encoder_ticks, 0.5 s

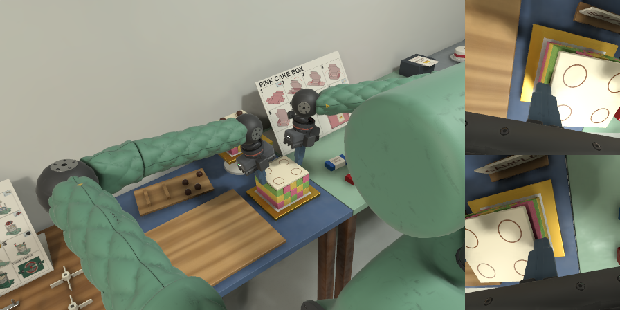R joints 88 46 -97 99 -86 75 -140, 806 -203 885, -3 16 -99, 19 -97 -16, 0. L joints 92 24 -103 97 91 -69 83, 777 -58 884, 3 -16 -99, 18 -97 16, 0. Torso joints 643. Camera -81 269 1642, 79 -22 -58, -35 -93 -12
3044,2572,948,3169,1066,2903,460,0,3095,2323,878,3152,3084,1269,2993,0,643

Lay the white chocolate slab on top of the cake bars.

3058,2582,941,3168,1083,2901,446,0,3112,2337,868,3168,3096,1279,2992,0,631
